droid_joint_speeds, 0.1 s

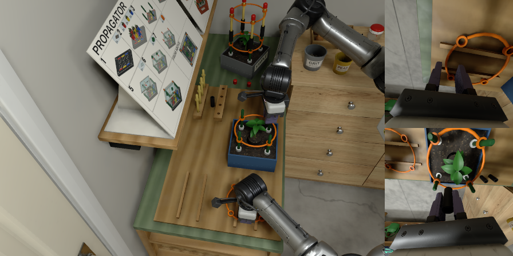R joints 121 40 -112 112 111 -81 66, 469 -168 242, 0 -1 -100, 0 -100 1, 18. L joints 79 24 -84 83 80 -90 44, 584 98 68, 0 0 -100, -26 -97 0, 30. Torso joints 252. Base. Camera 726 545 1093, 1 -63 -77, -100 7 -7

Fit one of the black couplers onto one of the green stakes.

[-0.01, -0.24, 0.04, -0.02, 0.05, 0.07, 0.19, 1.00, -0.01, 0.01, 0.00, -0.01, 0.00, 0.01, -0.02, 0.68, -0.002, 0.000, 0.000, 0.00]
